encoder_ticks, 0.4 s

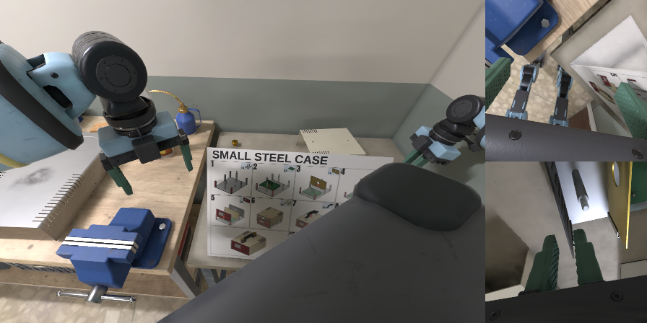R joints 110 109 -105 81 101 -79 95, 225 -713 110, 11 16 -98, -82 57 0, 18. L joints 110 7 -81 88 96 -100 82, 431 -31 267, 0 0 -100, 0 -100 0, 110. Torso joints 489. Base. Camera 121 -42 565, 61 -36 -70, -51 -86 0
3301,3290,858,2967,3195,1146,3128,18,3304,2129,1126,3052,3137,912,2982,110,489,0,0,2048

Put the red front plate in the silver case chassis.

3296,3294,896,2973,3189,1112,3137,18,3304,2129,1126,3052,3137,912,2983,110,489,0,0,2048
